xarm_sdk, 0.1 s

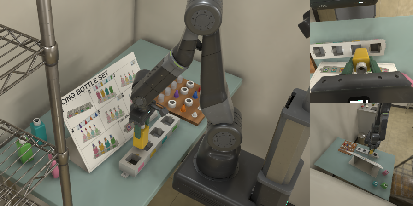R 348 50 131, 0 1 -100, -1 100 1, 44. Base. Camera -210 1024 1242, 35 -67 -65, -86 -51 6
arm.set_servo_cartesian([348.3, 49.7, 131.3, 179.7, 0.1, -179.4])
arm.set_gripper_position(338)
base.move(0.0, 0.0, 0.0)

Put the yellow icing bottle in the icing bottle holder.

arm.set_servo_cartesian([341.7, 30.2, 128.5, 179.8, 0.0, -180.7])
arm.set_gripper_position(260)
base.move(-0.1, 0.1, 0.0)
